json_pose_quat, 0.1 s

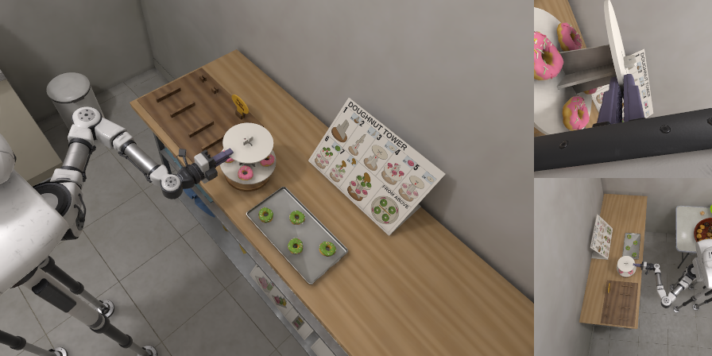R 760 -165 187, 98 -21 0, 0 0 100, 4. Base. Camera 200 -716 1247, 45 31 -84, 63 -77 6
{"arm": {"position": [0.760, -0.165, 0.187], "rotation": [0.550, 0.551, 0.442, 0.446], "gripper": 0.004}, "base": [0.000, 0.000, 0.000]}

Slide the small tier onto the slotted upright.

{"arm": {"position": [0.760, -0.165, 0.184], "rotation": [0.551, 0.550, 0.441, 0.446], "gripper": 0.000}}
